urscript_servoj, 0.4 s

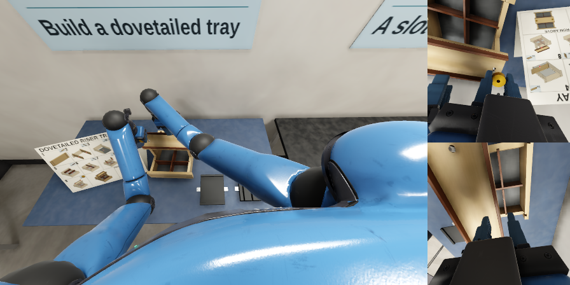R joints -29 53 49 -5 -107 -45, 626 62 230, -4 -11 -99, 95 -31 0, 34. L joints -2 23 109 0 -115 166, 585 201 260, 30 -1 -95, 25 97 7, 26. Torso joints 763. Base. Camera 97 -20 855, 51 -17 -84, -31 -95 0
servoj([-0.4985, 0.9287, 0.8596, -0.0829, -1.8724, -0.7786]) # right
rq_move(164) # right
servoj([-0.0297, 0.4069, 1.8978, -0.0006, -2.0023, 2.9050]) # left
rq_move(186) # left
set_torso([0.763])
set_base([0.000, 0.000, 0.0000])

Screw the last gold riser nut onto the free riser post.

servoj([-0.4506, 0.6639, 1.4148, -0.0858, -2.0069, -0.9701]) # right
rq_move(131) # right
rq_move(255) # left
set_base([0.000, 0.000, 0.0001])
